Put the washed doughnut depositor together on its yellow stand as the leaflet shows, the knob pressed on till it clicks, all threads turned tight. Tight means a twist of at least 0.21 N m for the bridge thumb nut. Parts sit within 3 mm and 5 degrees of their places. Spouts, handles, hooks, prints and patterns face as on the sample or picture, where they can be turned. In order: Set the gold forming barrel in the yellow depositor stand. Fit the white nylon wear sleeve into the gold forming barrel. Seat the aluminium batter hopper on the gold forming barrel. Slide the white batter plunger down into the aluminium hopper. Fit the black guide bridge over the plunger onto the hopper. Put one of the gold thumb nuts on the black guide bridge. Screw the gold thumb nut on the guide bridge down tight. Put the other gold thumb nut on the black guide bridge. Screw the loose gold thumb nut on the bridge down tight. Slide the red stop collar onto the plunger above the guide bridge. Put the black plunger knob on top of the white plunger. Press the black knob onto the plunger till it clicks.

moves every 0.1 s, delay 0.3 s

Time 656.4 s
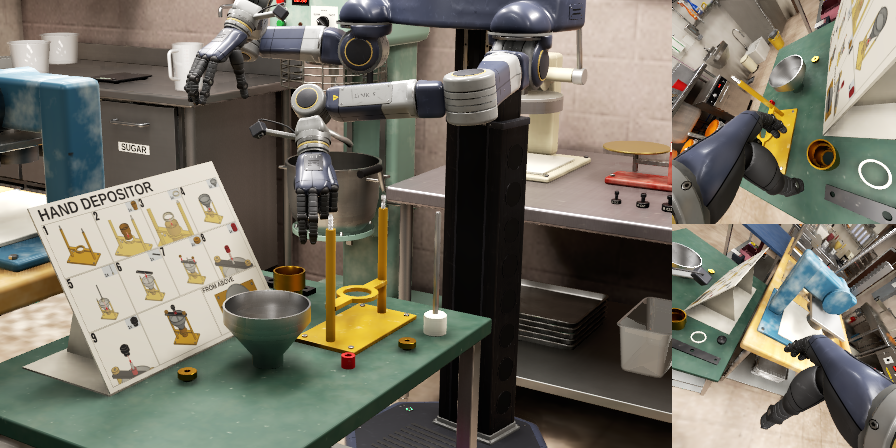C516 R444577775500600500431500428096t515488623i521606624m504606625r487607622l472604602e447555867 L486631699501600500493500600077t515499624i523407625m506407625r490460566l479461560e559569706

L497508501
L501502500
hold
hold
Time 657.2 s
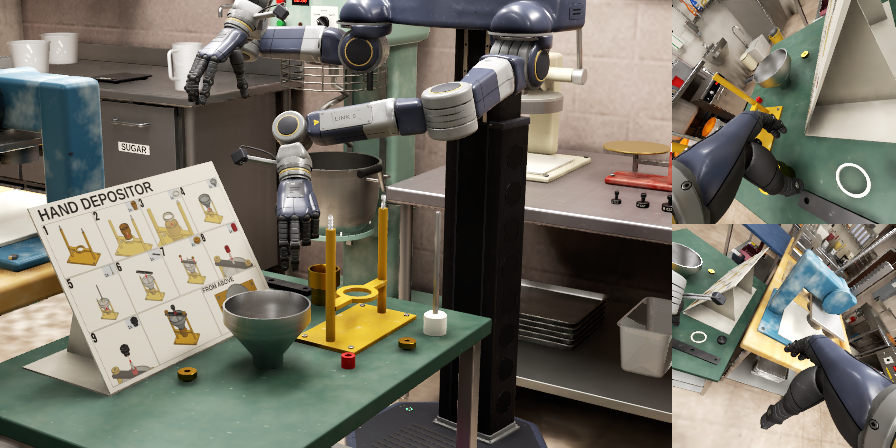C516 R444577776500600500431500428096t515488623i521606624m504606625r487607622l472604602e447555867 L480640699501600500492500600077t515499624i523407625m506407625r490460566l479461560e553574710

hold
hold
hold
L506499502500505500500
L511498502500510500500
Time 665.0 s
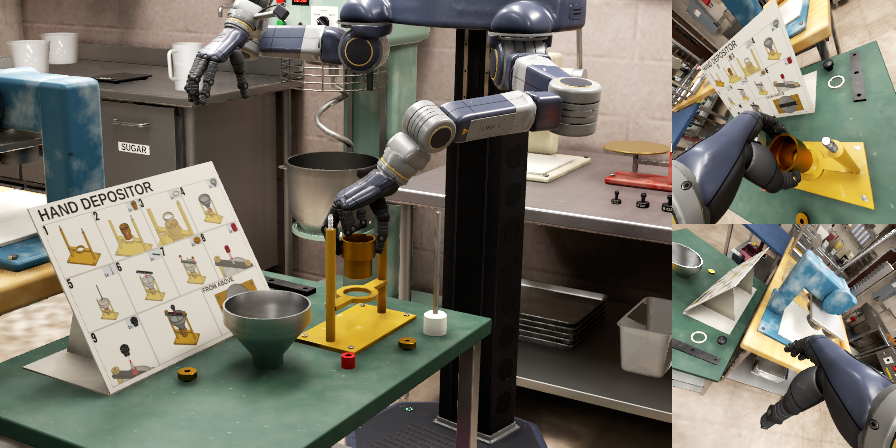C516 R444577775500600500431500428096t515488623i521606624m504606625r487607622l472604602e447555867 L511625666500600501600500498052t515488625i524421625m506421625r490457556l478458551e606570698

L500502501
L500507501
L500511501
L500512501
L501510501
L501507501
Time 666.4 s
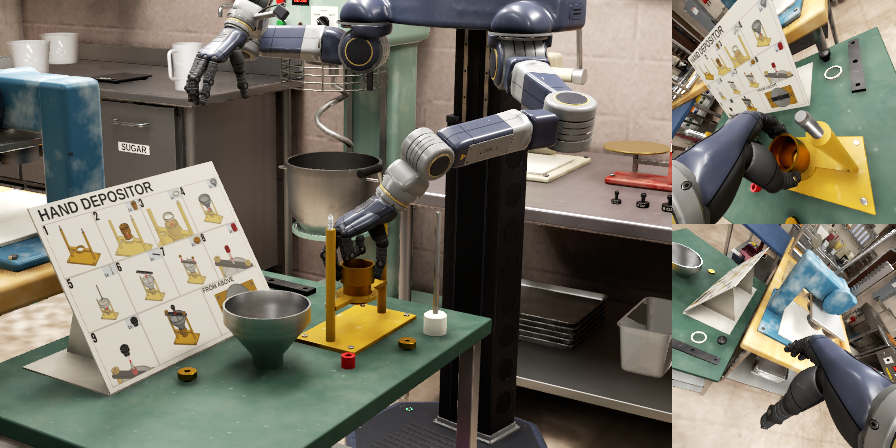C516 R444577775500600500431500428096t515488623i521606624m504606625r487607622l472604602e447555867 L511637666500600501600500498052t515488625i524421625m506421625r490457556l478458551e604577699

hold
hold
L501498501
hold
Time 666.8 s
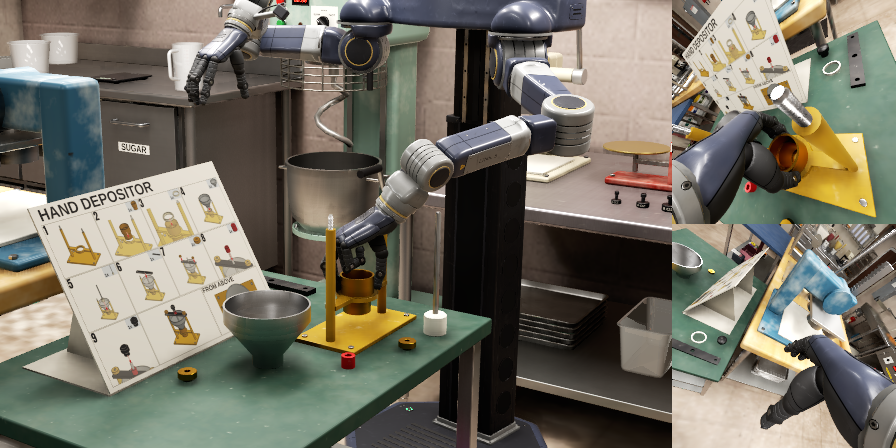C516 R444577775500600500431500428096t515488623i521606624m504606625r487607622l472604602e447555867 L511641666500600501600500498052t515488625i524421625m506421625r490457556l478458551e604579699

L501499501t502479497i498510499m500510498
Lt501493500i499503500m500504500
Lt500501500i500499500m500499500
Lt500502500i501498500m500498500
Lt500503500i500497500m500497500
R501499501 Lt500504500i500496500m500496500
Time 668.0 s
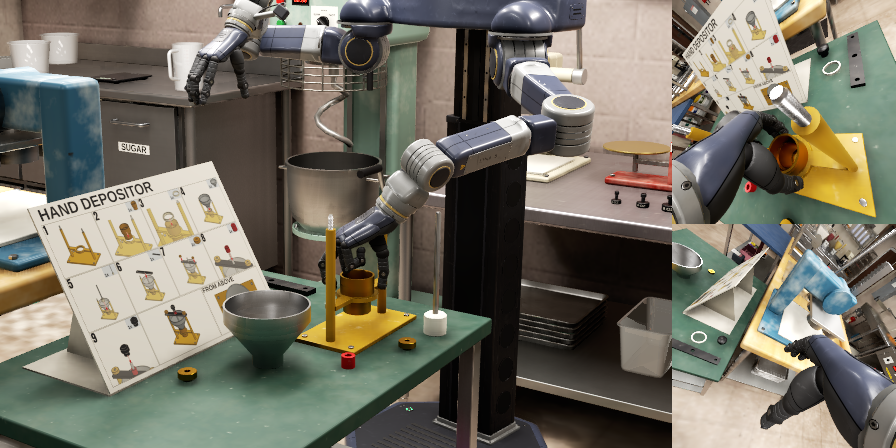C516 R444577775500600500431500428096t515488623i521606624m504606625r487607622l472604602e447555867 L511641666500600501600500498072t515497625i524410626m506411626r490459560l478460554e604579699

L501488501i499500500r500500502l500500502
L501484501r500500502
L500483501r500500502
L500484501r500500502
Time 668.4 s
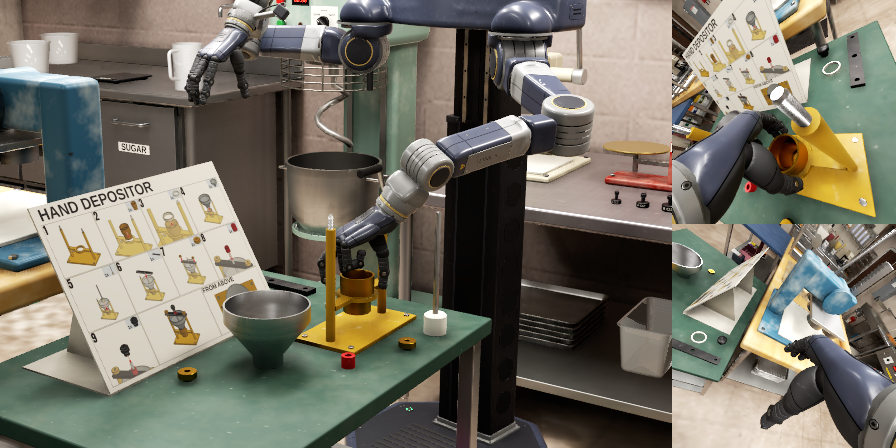C516 R444577775500600500431500428096t515488623i521606624m504606625r487607622l472604602e447555867 L511639666500600501600500498072t515497625i524410626m506410626r490459563l478460558e604578699

L501486501
L501492501r500501501
hold
hold
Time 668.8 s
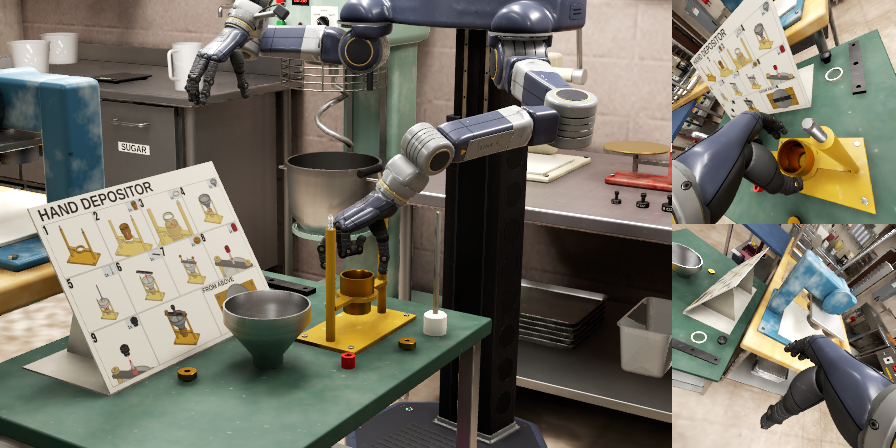C516 R444577775500600500431500428096t515488623i521606624m504606625r487607622l472604602e447555867 L511633666500600501600500498072t515497625i523410626m506410626r490459565l478461559e605575698

hold
Lt500501500i499498500m500505498
Lt500506500i497492500m499523490
Lt500511499i494488499m499538473
Lt500513498i493488498m500537460
Lm502522462
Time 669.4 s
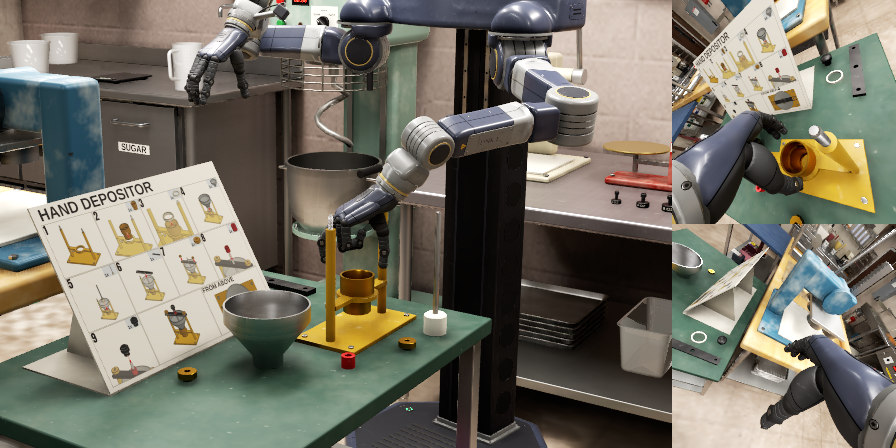C516 R444577775500600500431500428096t515488623i521606624m504606625r487607622l472604602e447555867 L511632666500600501600500498072t515498625i523408626m506414624r490460566l478461559e605575698

hold
hold
Lm500500497
L501497501t500491501i500504501
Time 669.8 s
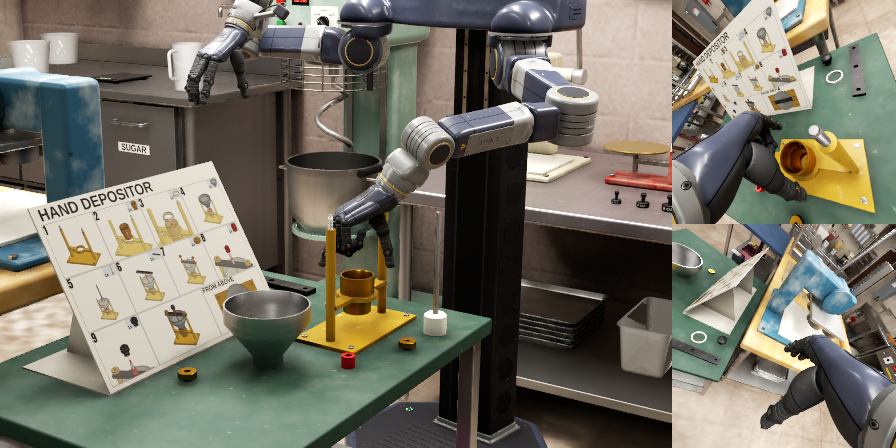C516 R444577775500600500431500428096t515488623i521606624m504606625r487607622l472604602e447555867 L511632666500600501600500498071t515510623i516395624m506455584r490460566l478461559e605575698

L501489501499499500500t501484501i500511502
L500479501499498500500t501484497i500512501e500485497
L500466503500496500500t500487491i500513495e503476497
L499455505500493500500t501487483i500511490
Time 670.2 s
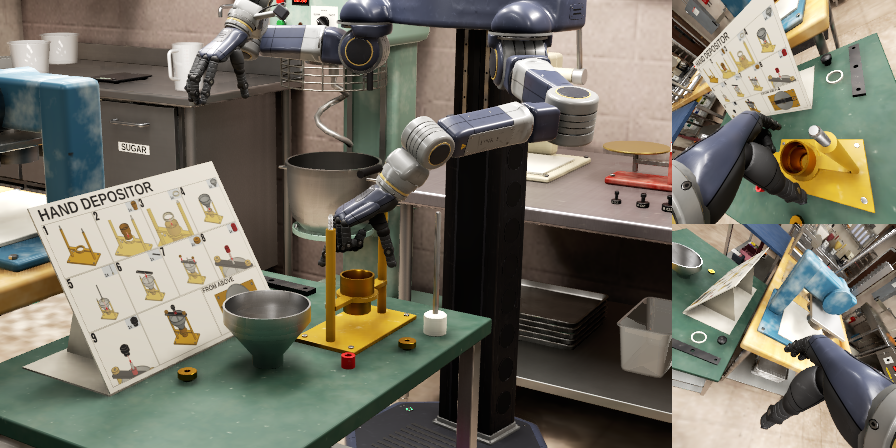C516 R444577775500600500431500428096t515488623i521606624m504606625r487607622l472604602e447555867 L511631666500600501600500498065t515507624i515397625m506456575r490460566l478461559e605574698

L496452510500492500500t501490486i501513483
Re500499499 L494455514501492500500t501489491i501511487e501470499
Re499503497 L494467516500490500500t500490497i501510493
L494479517500488500500t501488499i501510498
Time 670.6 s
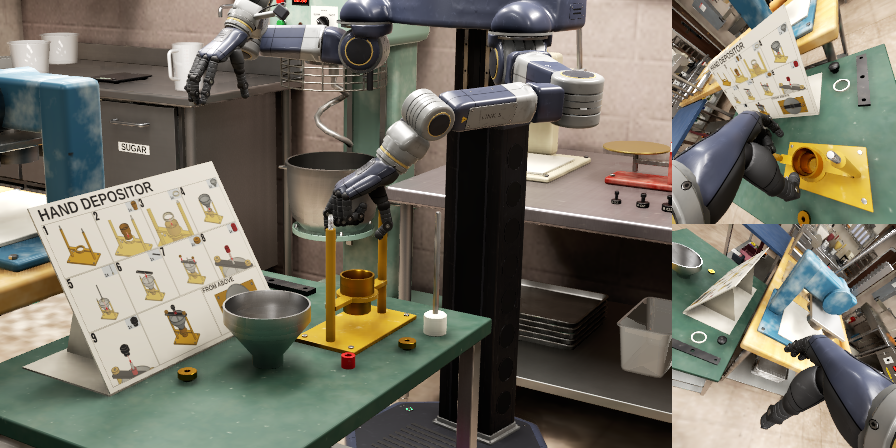C516 R444577775500600500431500428096t515488623i521606624m504606625r487607622l472604602e447555867 L510615667500600500600500506035t517486612i515416618m506456575r490460566l478461559e607562697

L493489518500485500500i501512500
L492494519500483500500i501505500
L491500522500482500500t500498500i501505500
L490505524500483500500t499502500i500501499e487487500
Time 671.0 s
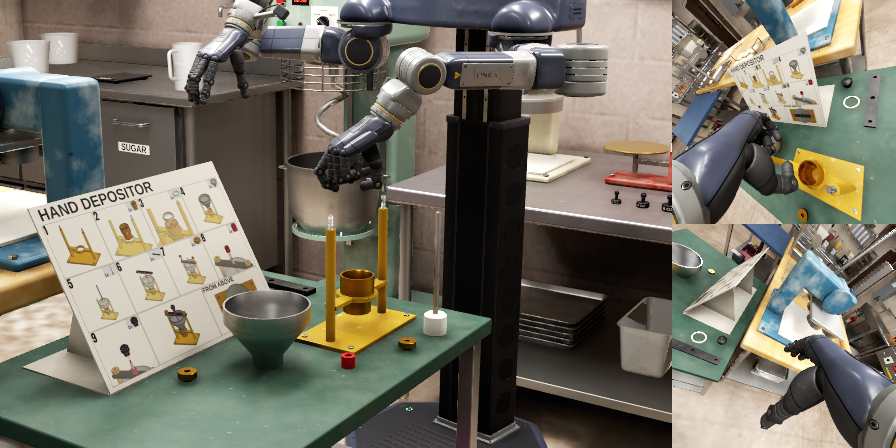C516 R444577775500600500431500428096t515488623i521606624m504606625r487607622l472604602e447555867 L507603673500600500598500519018t517475606i517429608m506456575r490460566l478461559e608553697

L488510526500484500500t500501499i501507498m500500498r500500499l501500499e483497498
L487514527501483500500t500498500i500502500m500500499r500500501l500500501
L484516527501482500500t500498500i500502500r500499500l500501500
L482516527500482500500t501492498i501506498m500500498r500499498l500500498
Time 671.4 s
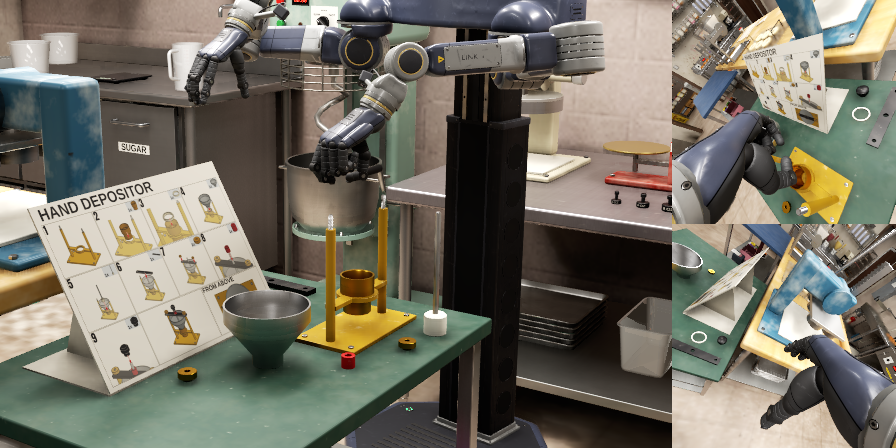C516 R444577775500600500431500428096t515488623i521606624m504606625r487607622l472604602e447555867 L503603682500600500590500543009t517470606i518436608m506457575r490460566l478461559e605545698

L479517526500481501500t500499500i500501500m500500501r500500499l501500500
L478517525500481501500i500498501r500501501
L476517522500481500500i499496502l500500502e451507506
L474517520500481500500r500500501e449507510
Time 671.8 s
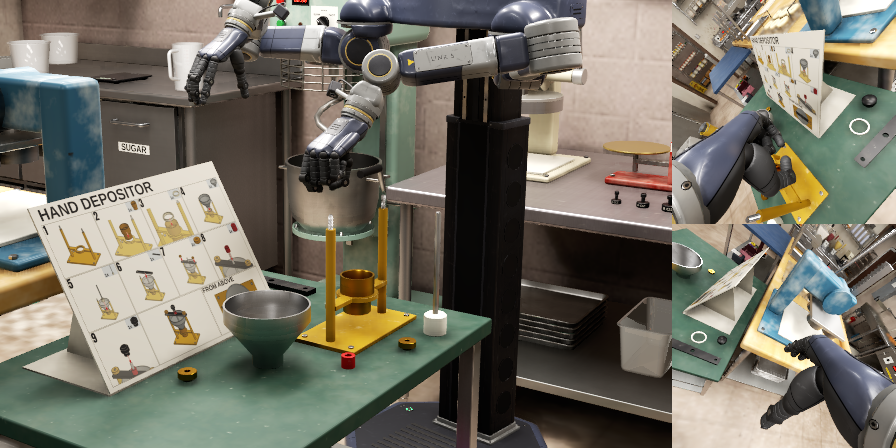C516 R444577775500600500431500428096t515488623i521606624m504606625r487607622l472604602e447555867 L496610693501600500576499565005t517468606i518440607m506457573r490459565l478461559e594544697

L473516517500481500500e448511514
L473516515500482500500e450515517
L474516512500483500500e455515519
L476515510500484500500
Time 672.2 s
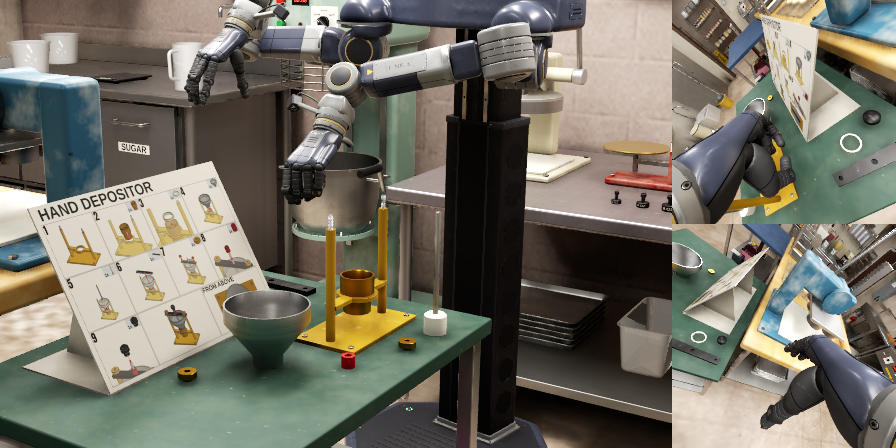C516 R444577775500600500431500428096t515488623i521606624m504606625r487607622l472604602e447555867 L484619704500600500552500585006t517468606i518438608m506457574r490460566l479461560e568549702

L479515508500484500500
L481517506499483500500
L485518505499482500500
L488521503500483500500
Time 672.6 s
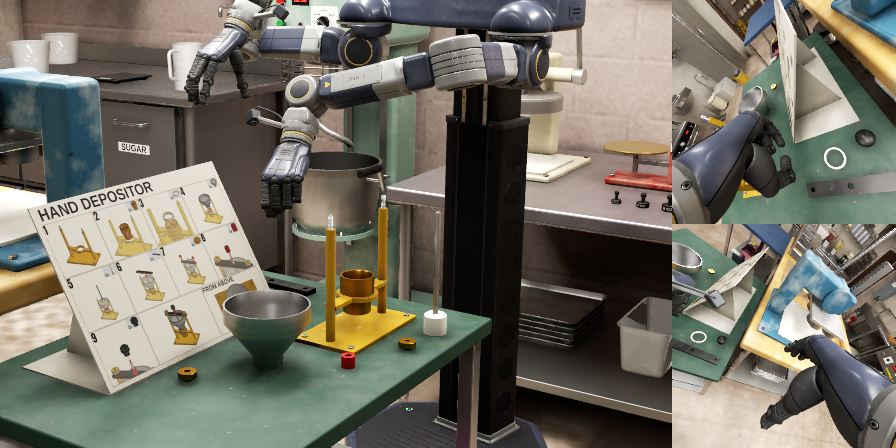C516 R444577776500600500431500428096t515488623i521606624m504606625r487607622l472604602e447555867 L472625709501600501529499596006t517468606i518438608m506457574r490460566l479461560e551555710

L490528501500488501500
L493537499500492501500e485523519
L498542495500494500500e488524518
L503542493499494500500e491526516
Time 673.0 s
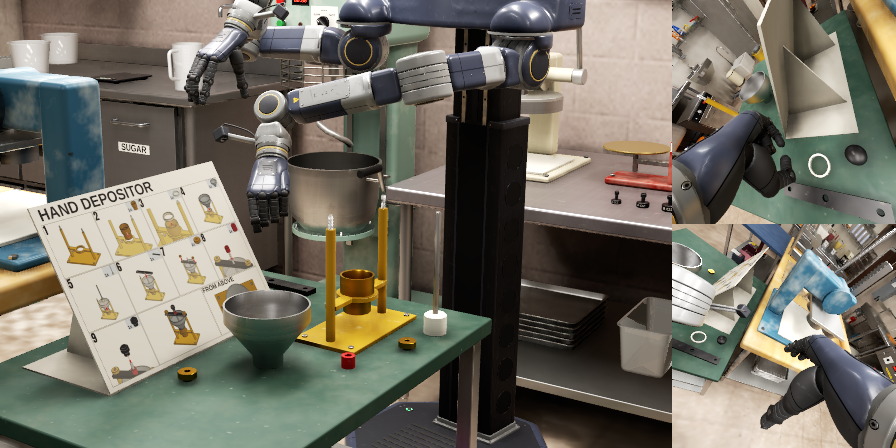C516 R443577776500600500431500428096t515488623i521606624m504606625r487607622l472604602e447555867 L466633711501600500506500600006t517468606i518438608m506457574r490460566l479461560e541561718

L506534493499496501500e497521509
L507522495500497501500
L505510497
hold
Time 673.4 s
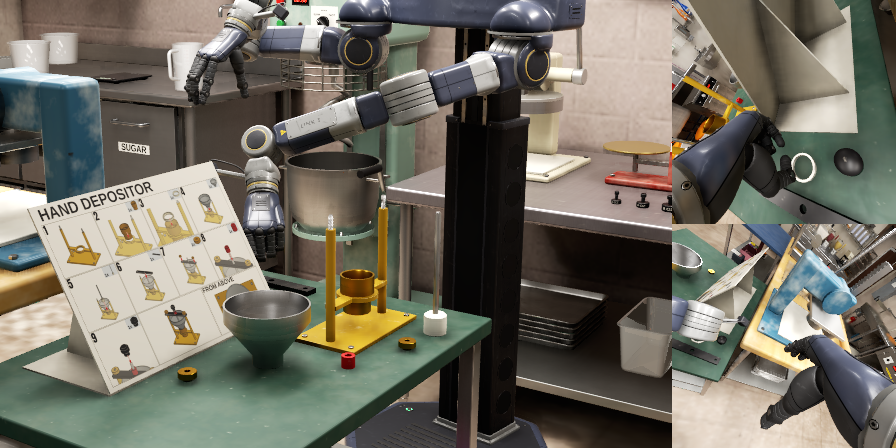C516 R444577776500600500431500428096t515488623i521606624m504606625r487607622l472604602e447555867 L465653709501600500494500600006t517468606i518438608m506457574r490460566l479461560e536574726

hold
hold
L501503500
L501509499
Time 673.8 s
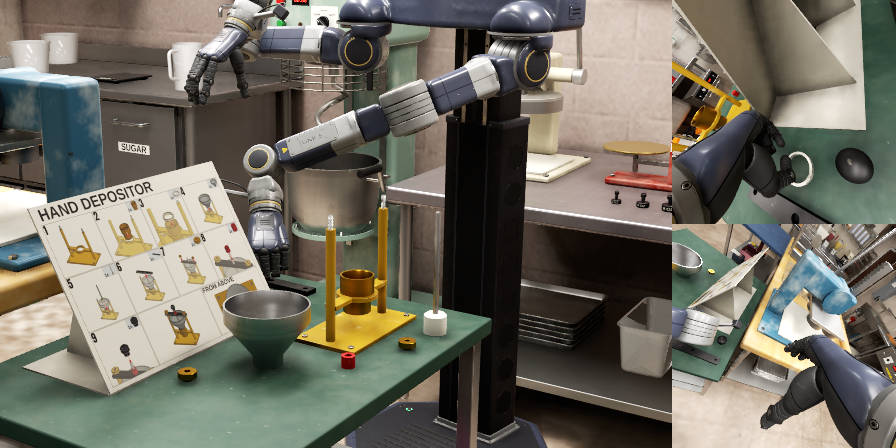C516 R444577776500600500431500428096t515488623i521606624m504606625r487607622l472604602e447555867 L466657707500600500492500600006t517468606i518438608m506457574r490460566l479461560e536576726

L501512499
L501512500499500500500
L501510501
L502507500
L502503499
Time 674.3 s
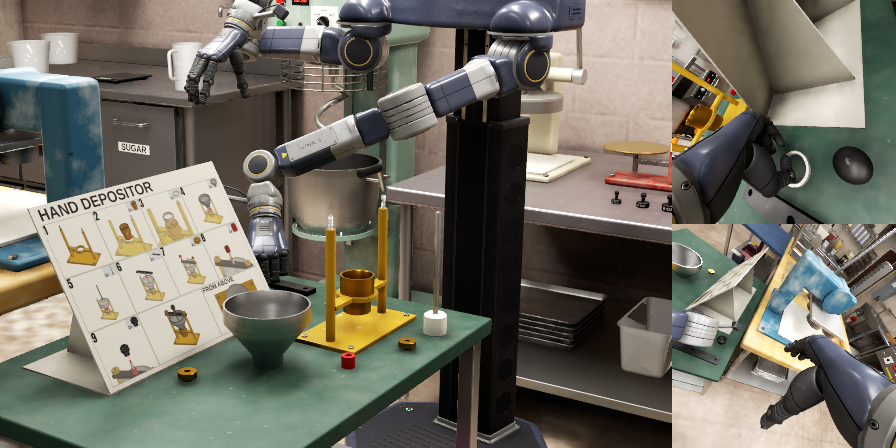C516 R444577776500600500431500428096t515488623i521606624m504606625r487607622l472604602e447555867 L465661707500600500492500600006t517468606i518438608m506457574r490460566l479461560e535579729

hold
hold
Lt500496500i500504500
Li501505500
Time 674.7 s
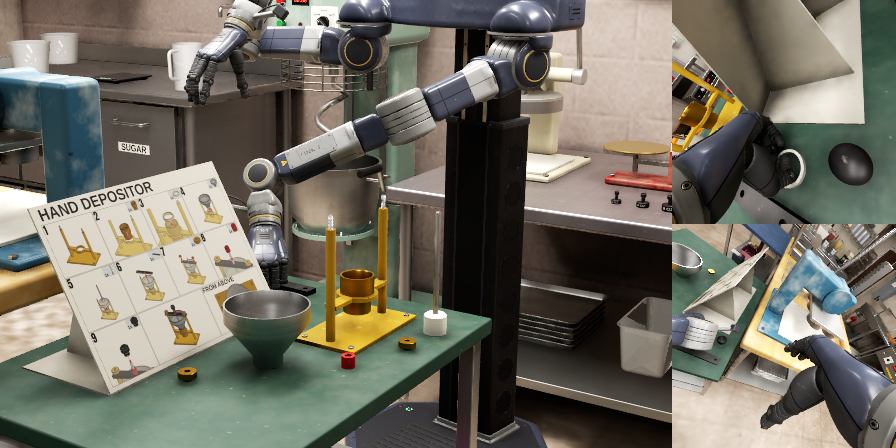C516 R444577776500600500431500428096t515488623i521606624m504606625r487607622l472604602e447555867 L465664707501600499492501600006t517468606i518438608m506457574r490460566l479461560e535580730

Lt500496500i501505500
Li501505500
Lt500498500i500505500
Lt500498500i500505499
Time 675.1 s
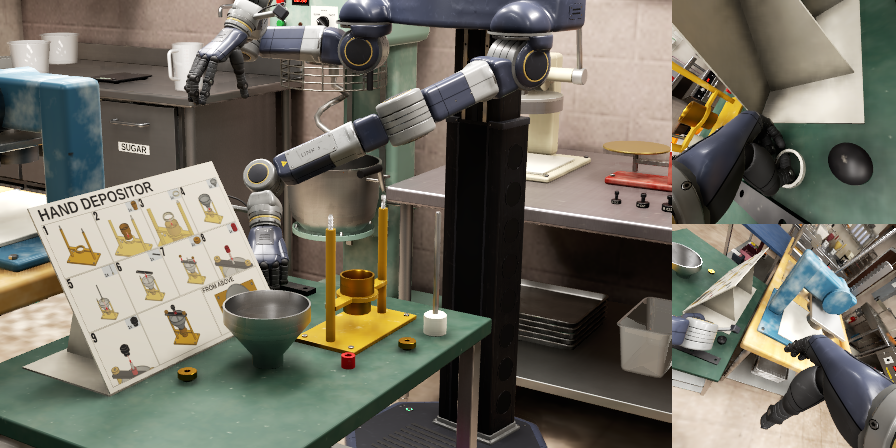C516 R444577776500600500431500428096t515488623i521606624m504606625r487607622l472604602e447555867 L465664707500600499492501600001t517465606i518442608m506457574r490460566l479461560e535580730

Lt500498500
Lt500501499i500501499
Lt501498498i501503498m500500498r500500498l500500498
Lm500500497r500500497l501500497
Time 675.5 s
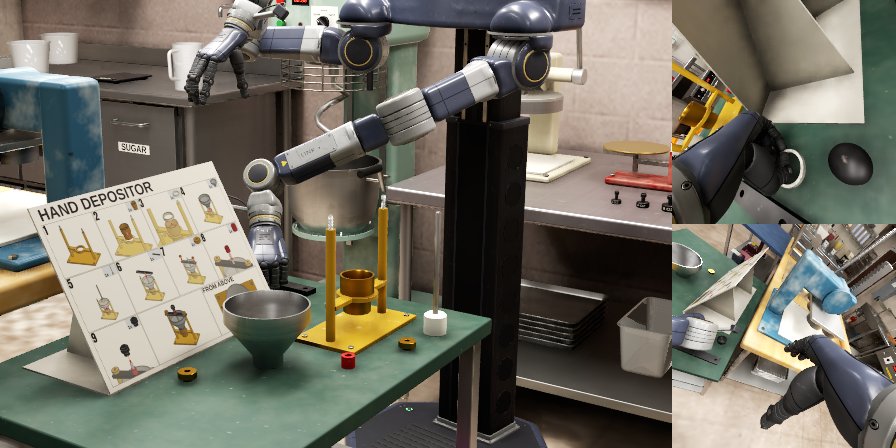C516 R444577776500600500431500428096t515488623i521606624m504606625r487607622l472604602e447555867 L465664707500600499492501600000t517463606i519447608m506457574r490460566l479461560e535580730

Lt501497499i501504499m500500497r500500497
Lt500497499m500500497r500500497l501499497
Lm500500497r500500497
Lt500496499i500504498m500500497r500500497l500500498
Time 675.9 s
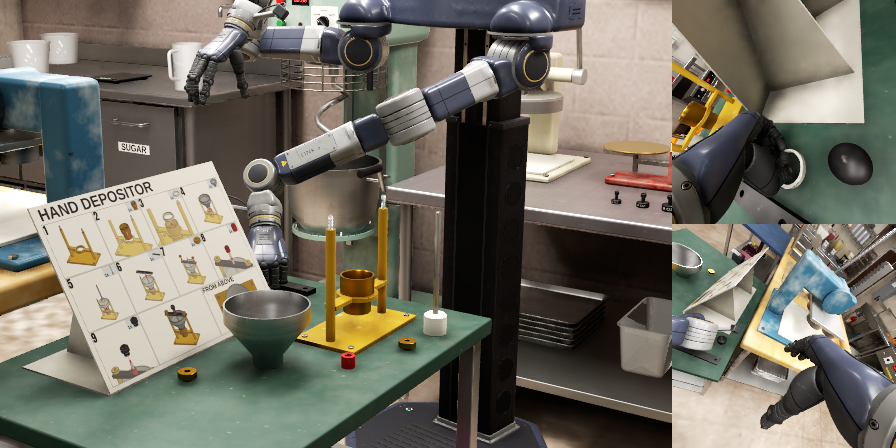C516 R444577776500600500431500428096t515488623i521606624m504606625r487607622l472604602e447555867 L465664707500600499492501600000t518463605i520448607m506457572r490460564l479461558e535580730

Lm500500497r500500497l500500498
Lm500500497l500500498
hold
Lm500499498r500499499l500499499
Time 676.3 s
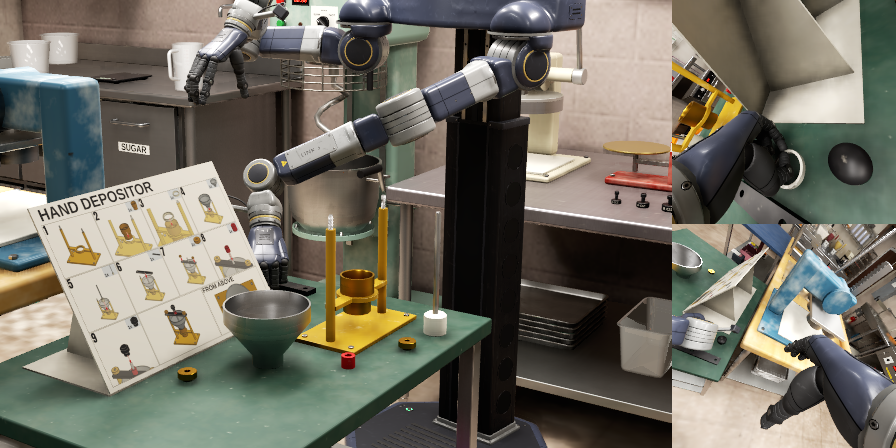C516 R444577776500600500431500428096t515488623i521606624m504606625r487607622l472604602e447555867 L465664707500600499492501600000t518463606i519448608m507457568r490460560l479460555e535580730

L502500500
hold
Lr499499499
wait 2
L502494500
L502489500
L500484501
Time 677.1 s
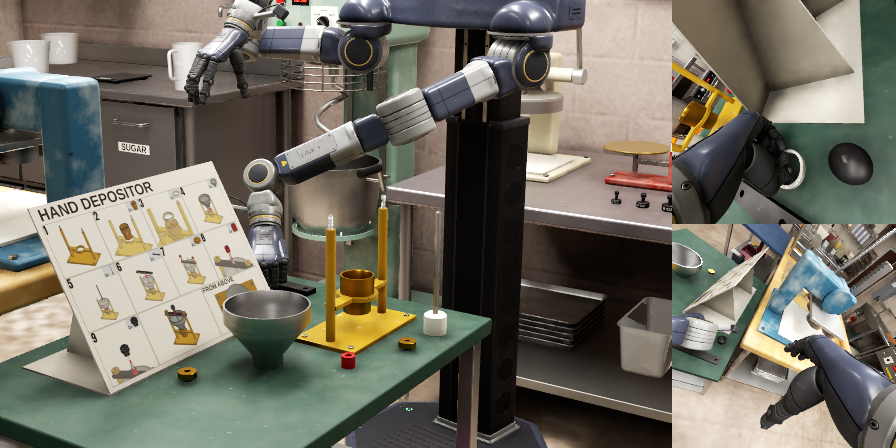C516 R444577776500600500431500428096t515488623i521606624m504606625r487607622l472604602e447555867 L465664707500600499492501600000t518463606i519448608m507455565r490459558l478459553e535580730

L498480504
L496471506500499500500e497483499
L495461505500498500500e495478499
L499454501500497500500e500475494
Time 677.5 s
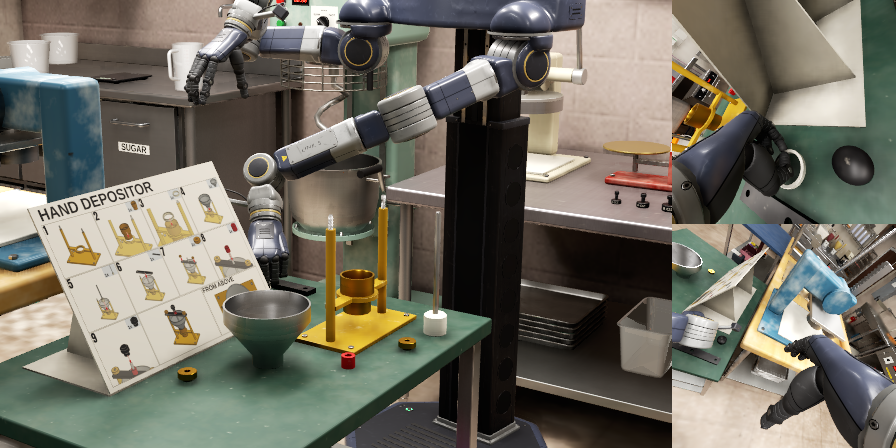C516 R444577775500600500431500428096t515488623i521606624m504606625r487607622l472604602e447555867 L465660707500600499492501600000t518463606i519448608m507455565r490459558l478459553e536578728

L506453495500496500500e506476488
L515459487500494500500e511477484
L523467481500492500500
L529476476500488500500
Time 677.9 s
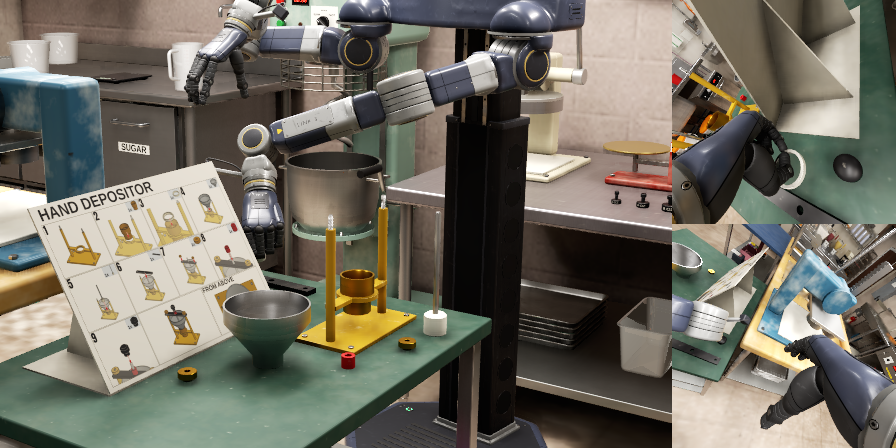C516 R443577776500600500431500428096t515488623i521606624m504606625r487607622l472604602e447555867 L464642708500600499489501599000t518463606i519448608m507455565r490459558l478459553e536566724

L533483472500485500500
L535489469500486500500
L538493467500487499500e523495481
L539496466500488499500e525494483
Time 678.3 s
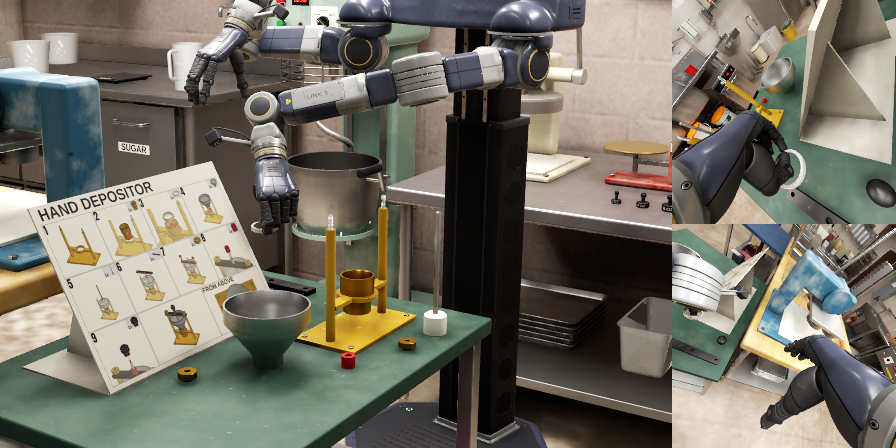C516 R444577776500600500431500428096t515488623i521606624m504606625r487607622l472604602e447555867 L472630701500600499477501597000t518463606i519448608m507455565r490459558l478459553e542561717

L539498466500489500500e525497483
L538500467500487500500e524500486
L537502467500486500500e521502489
L536504468499487499500e520504491
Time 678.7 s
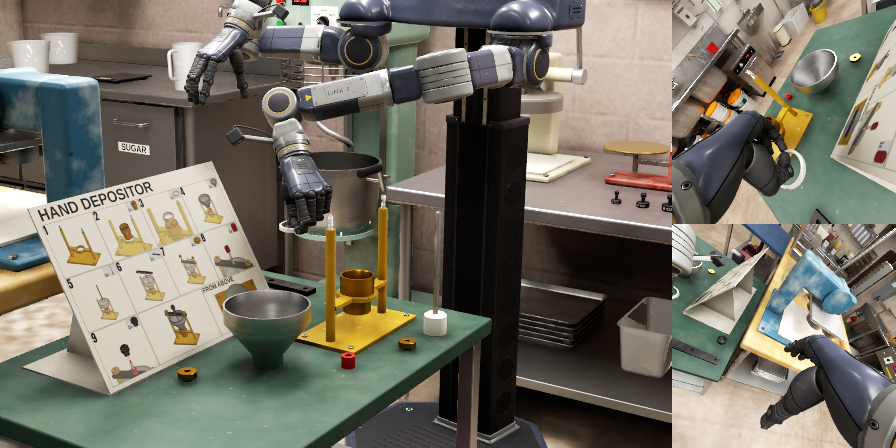C516 R444577776500600500431500428096t515488623i521606624m504606625r487607622l472604602e447555867 L487627687501600499458501591000t518463606i519448608m507455565r490459558l478459553e552558709

L534506470499489499500e518504492
L532511473500493500500e518504492
L529515476500497500500
L520517484500499500500
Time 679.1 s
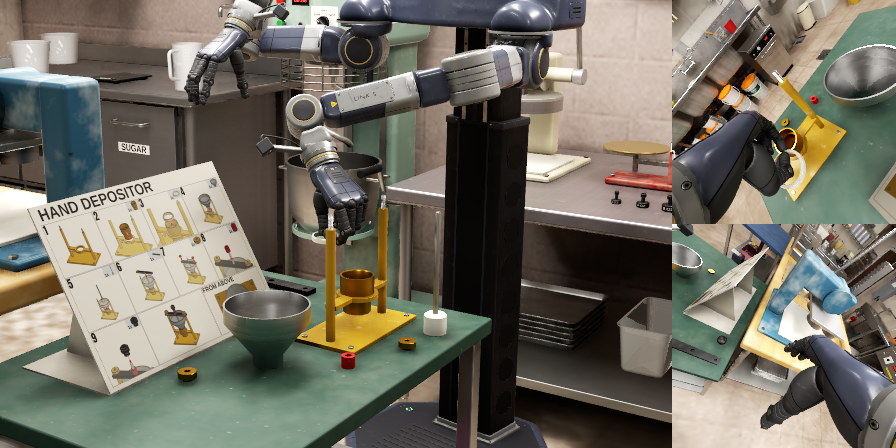C516 R444577776500600500431500428096t515488623i521606624m504606625r487607622l472604602e447555867 L505628671501600499440502580000t518463606i519448608m507455565r490459558l478459553e565559702

L510515492
L503509498
L501502500499499500500
hold
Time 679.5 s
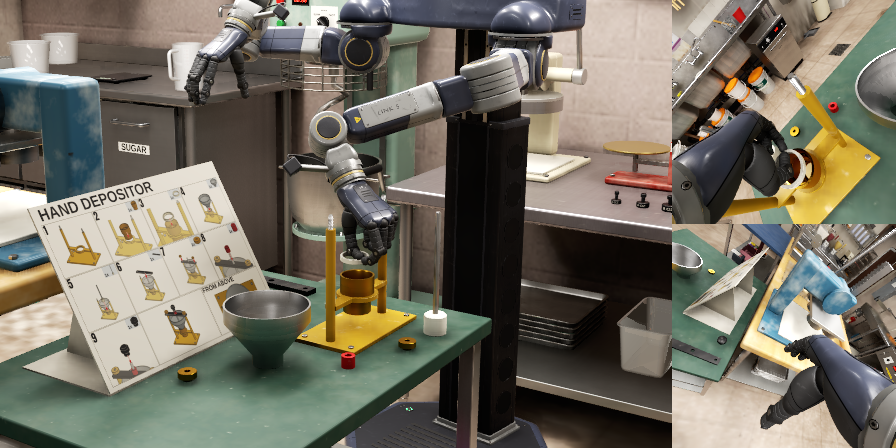C516 R444577775500600500431500428096t515488623i521606624m504606625r487607622l472604602e447555867 L515635662501600499436501577000t518463606i519448608m507455565r490459558l478459553e570562700

L501499501500500500500
hold
hold
L501502501
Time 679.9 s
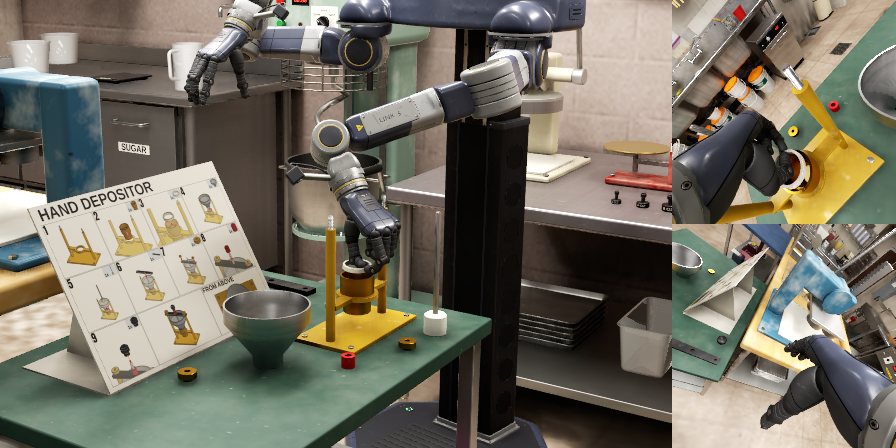C516 R444577775500600500431500428096t515488623i521606624m504606625r487607622l472604602e447555867 L515636661501600499435502576000t518463606i519448608m507455565r490459558l478459553e570563700

L501505502
L501506502
L501504501
L501502500
hold
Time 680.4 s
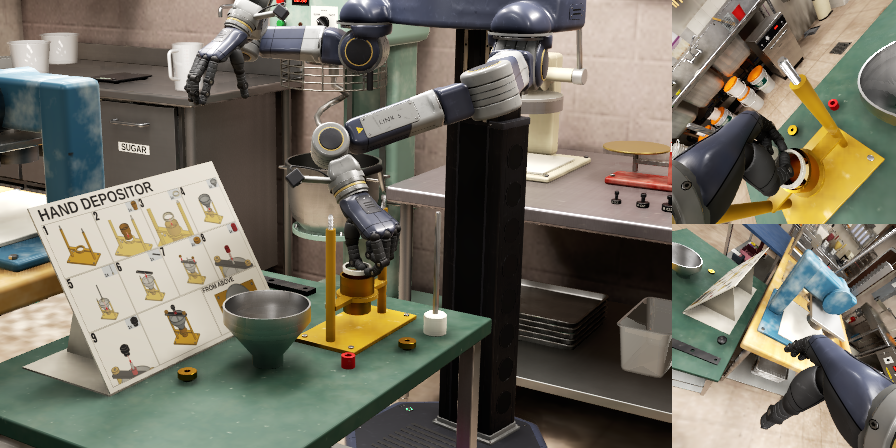C516 R444577775500600500431500428096t515488623i521606624m504606625r487607622l472604602e447555867 L515638662501600499435502576000t518463606i519448608m507455565r490459558l478459553e570564700

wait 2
Lt500498499i500502498
Lt500501500i500501500
Lt500502500i500499500
Lt500503500i500497500
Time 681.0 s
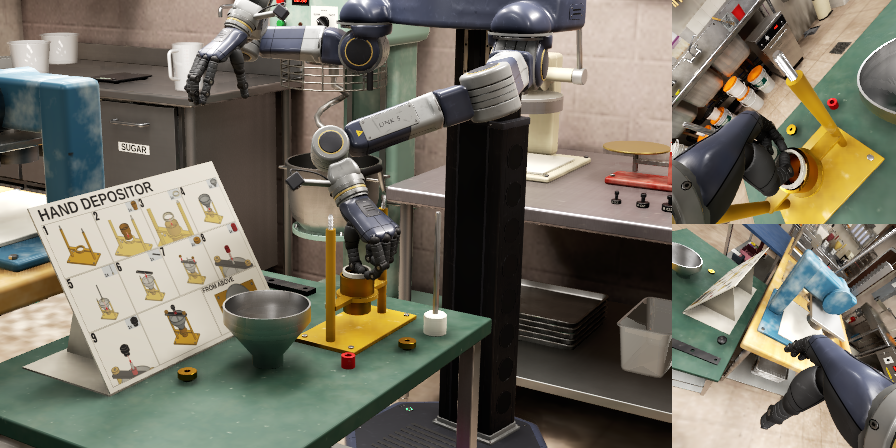C516 R444577775500600500431500428096t515488623i521606624m504606625r487607622l472604602e447555867 L515639661501600499435502576000t518463606i519448608m507455565r490459558l478459553e570564700

Lt500504501i499495500
Lt500504500i499492500m500500502r500500502l500500502
Lt500501500m500501505r500502503
Lt500499500m500500504r501503504l501502503
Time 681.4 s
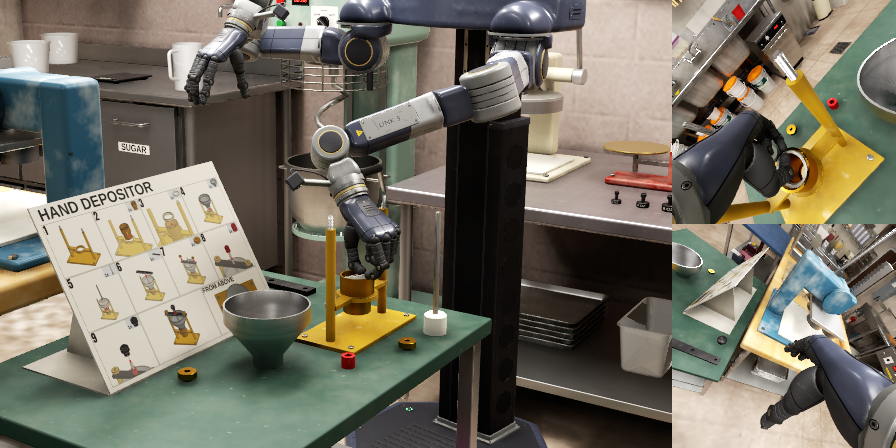C516 R444577775500600500431500428096t515488623i521606624m504606625r487607622l472604602e447555867 L515639661501600499435502576000t517466606i519446608m507455565r490459558l478459553e570564700

L502497500m500500506r500502503l501502503
L503494499500500501500t500499500m500500505r500500502l500501504
L504495498i500500499m500501504r500500502l500500503
L504501497501500501500m500500502r500500502
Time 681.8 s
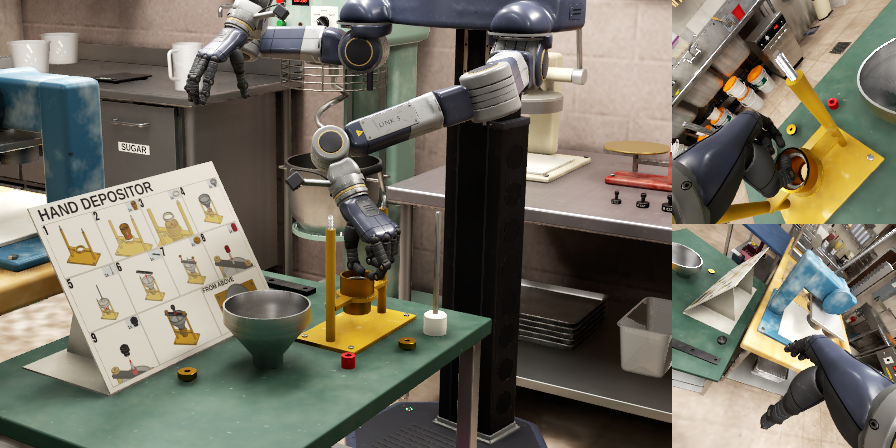C516 R444577775500600500431500428096t515488623i521606624m504606625r487607622l472604602e447555867 L515639661501600499435502576005t517467607i518439608m507456569r490461561l479460555e570564700

L503506498r500500502l501500501
L502508500r500499501
L501503500r500499501
L500495501r500499501
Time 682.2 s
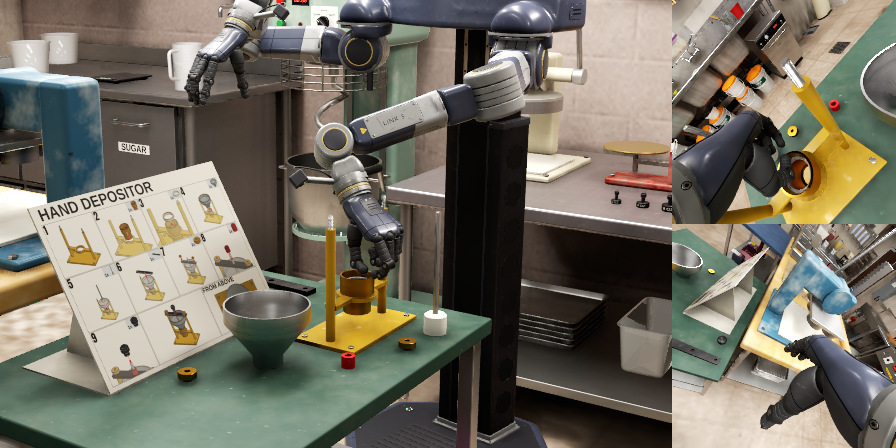C516 R444577776500600500431500428096t515488623i521606624m504606625r487607622l472604602e447555867 L516638660500600500435500576004t517467607i518439608m507457574r490461564l478461559e572564700

L500488501
L501485501e501489500
L502483500
L501484500
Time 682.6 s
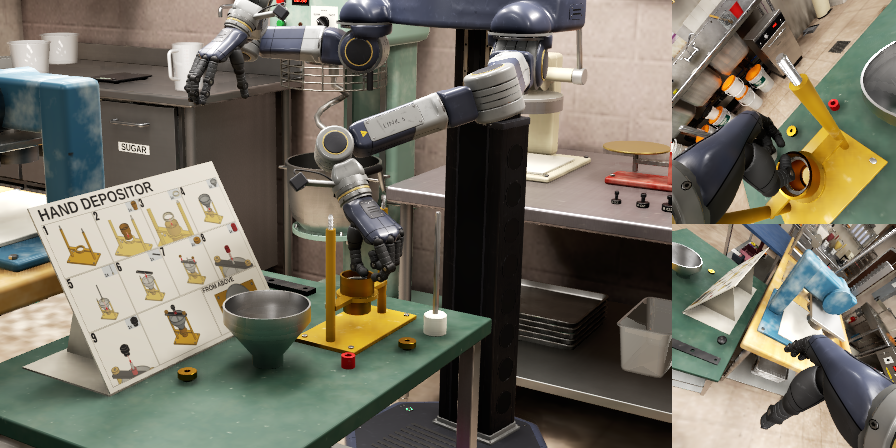C516 R444577775500600500431500428096t515488623i521606624m504606625r487607622l472604602e447555867 L516638660500600500435500576004t517467607i518439608m507456574r490460565l479461559e572565700

L501489501
hold
hold
hold
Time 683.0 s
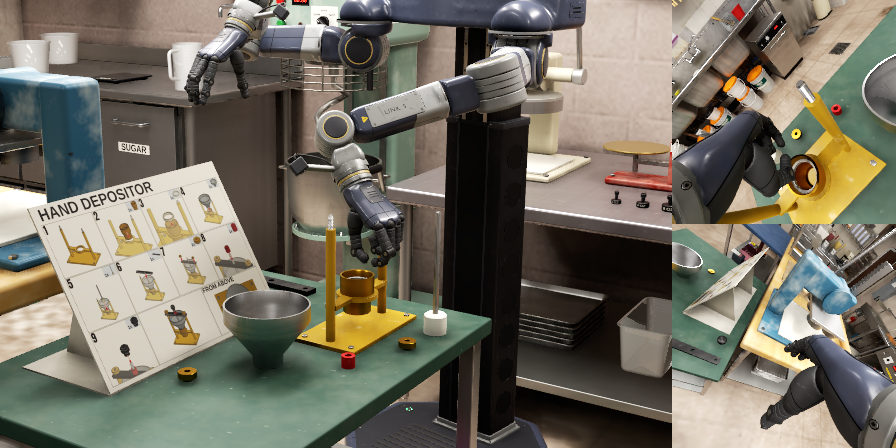C516 R444577776500600500431500428096t515488623i521606624m504606625r487607622l472604602e447555867 L516632660500600500435500576004t517467607i518439608m507456574r490460566l479461559e572560699

L501494501
L501487501
L501483500
L501480500
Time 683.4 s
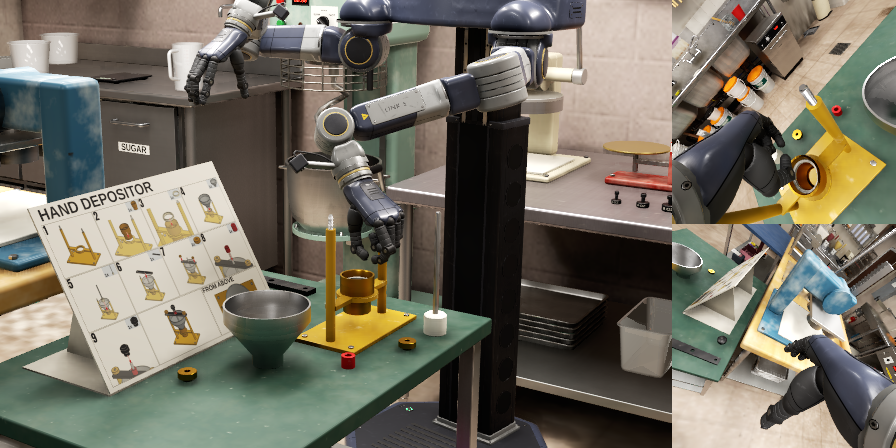C516 R444577775500600500431500428096t515488623i521606624m504606625r487607622l472604602e447555867 L516631660500600500435500576004t517467607i518439608m507456574r490460566l479461559e573560699

L501474501
L501469501e499483501
L501466501e500480502
L501467501
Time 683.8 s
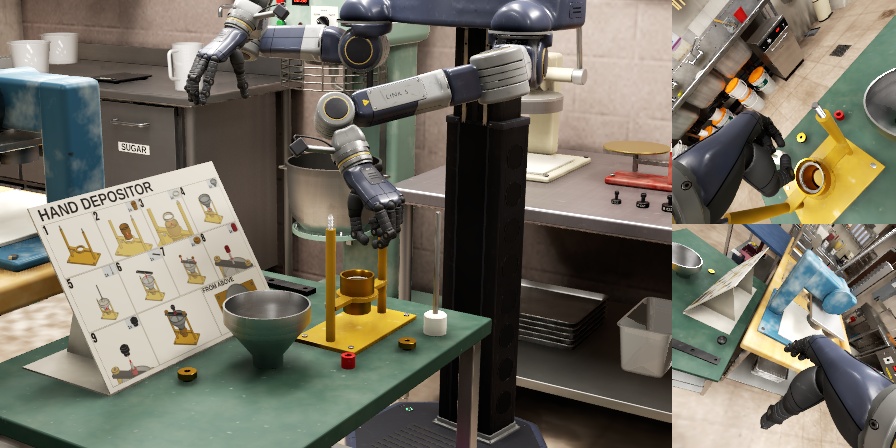C516 R444577775500600500431500428096t515488623i521606624m504606625r487607622l472604602e447555867 L516623660500600500435500576004t517467607i518439608m507456574r490460566l479461559e574557699

L501474501
L501482500
L501491500
hold
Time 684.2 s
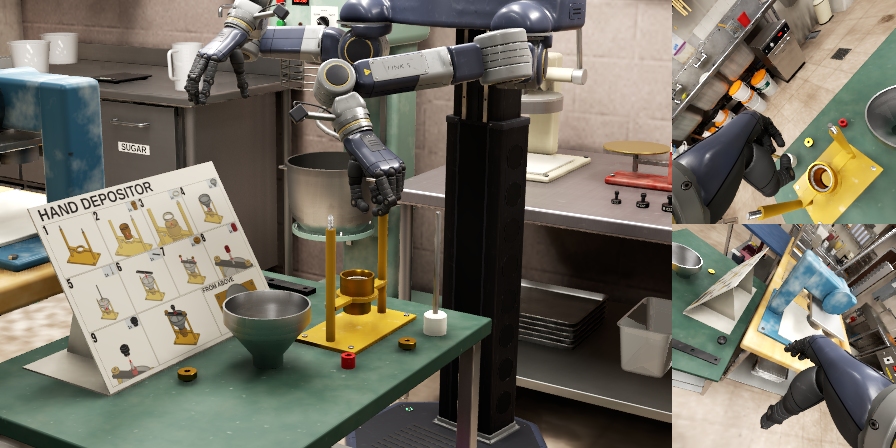C516 R444577775500600500431500428096t515488623i521606624m504606625r487607622l472604602e447555867 L516609660500600500435500576004t517467607i518439608m507456574r490460566l479461559e575549699

hold
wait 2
B501501496
B504503483
B509506466
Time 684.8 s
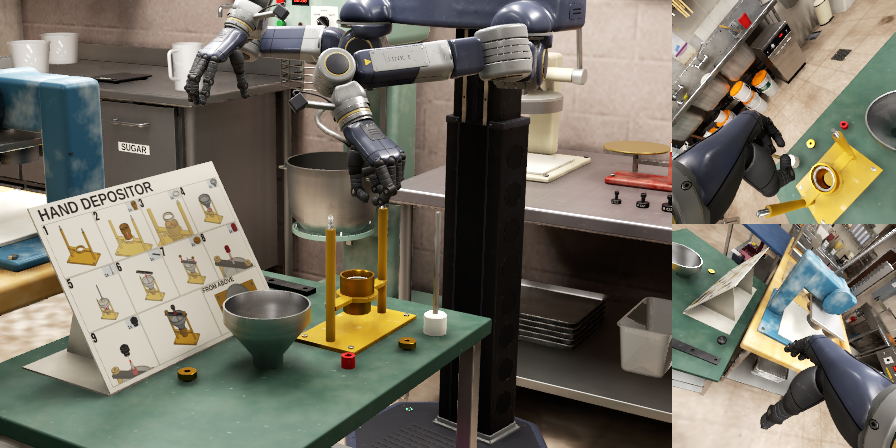C516 R444577775500600500431500428096t515488623i521606624m504606625r487607622l472604602e447555867 L516606660500600500435500576004t517467607i518439608m507456574r490460566l479461559e575547700

B514509451
B517511441
B518512435
B518511435
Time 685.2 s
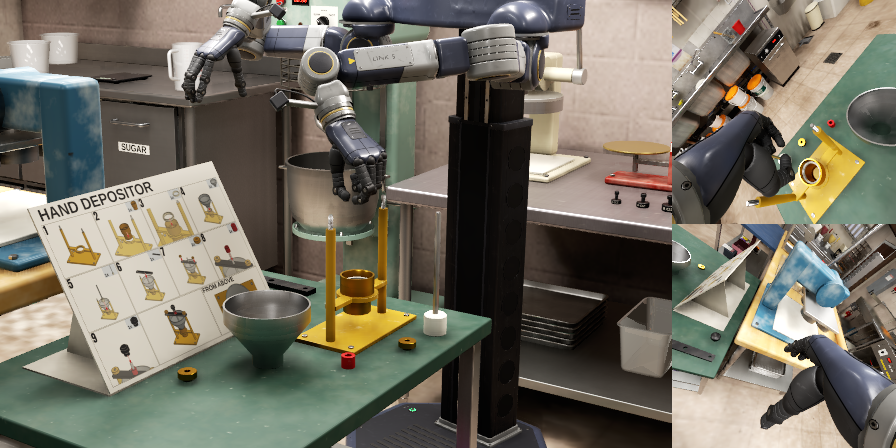C516 R441577782500600500426500433096t515488623i521606624m504606625r487607622l472604602e449555871 L505606662500600500441500581004t517467607i518439608m507456574r490460566l479461559e568547697

B516510441
B513508452
B508506467
B504503485
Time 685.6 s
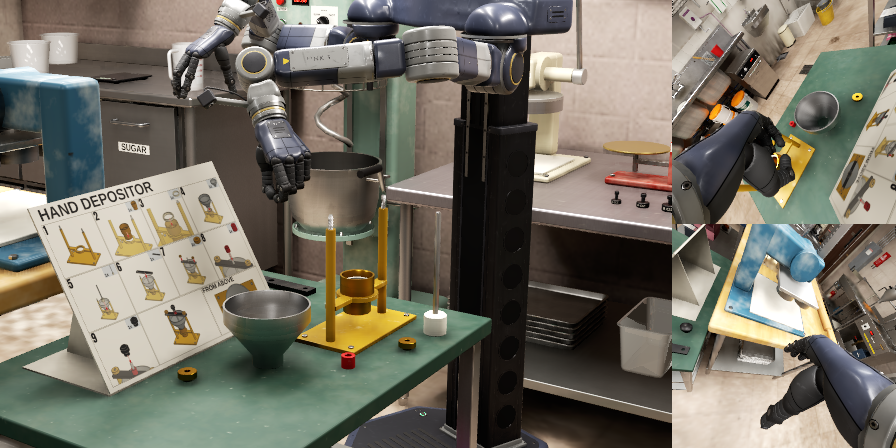C516 R432577800500600500414500450096t515488623i521606624m504606625r487607622l472604602e461555887 L470606669500600500459500591004t517467607i518439608m507456574r490460566l479461559e537547690

hold
hold
hold
hold
